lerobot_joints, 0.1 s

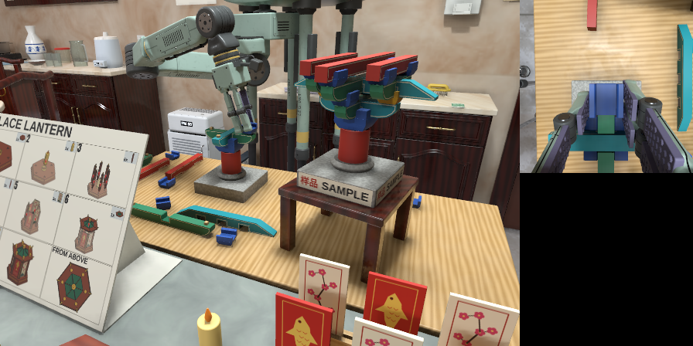R joints 24 95 -68 122 -71 89 -10, 505 297 189, -11 27 -95, 93 37 0, 33. Torso joints 615. Base. Camera 1069 962 421, -62 -68 -39, -73 68 -2
{"j1.pos": 23.8, "j2.pos": 94.8, "j3.pos": -68.1, "j4.pos": 121.8, "j5.pos": -70.6, "j6.pos": 88.8, "j7.pos": -10.0, "grip.pos": 28, "t1.pos": 614.6, "forward.pos": 0.0, "left.pos": 0.0, "turn_left.pos": 0.0}

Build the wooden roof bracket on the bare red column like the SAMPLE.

{"j1.pos": 23.9, "j2.pos": 94.6, "j3.pos": -68.4, "j4.pos": 122.0, "j5.pos": -70.9, "j6.pos": 88.6, "j7.pos": -10.0, "grip.pos": 20, "t1.pos": 614.7, "forward.pos": 0.0, "left.pos": 0.0, "turn_left.pos": 0.0}
